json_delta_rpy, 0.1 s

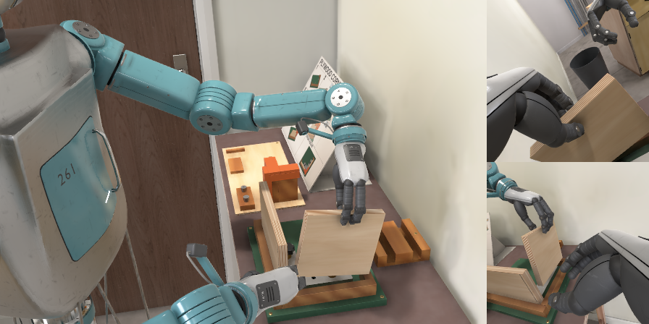R 456 -74 208, -23 79 -57, 96 29 0, 34, tips 15 22 125, 21 71 125, 4 71 125. L 580 114 205, -9 -23 -97, -33 92 -18, 13, tips 16 -33 124, 21 -61 125, 4 -61 124. Base. Camera 573 -736 816, -18 85 -50, 98 17 -8

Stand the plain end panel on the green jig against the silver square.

{"left": {"position": {"x": -1.4, "y": 0.8, "z": -1.4}, "rotation": {"roll": 0.2, "pitch": 0.5, "yaw": -0.5}, "grip": 0.00}}
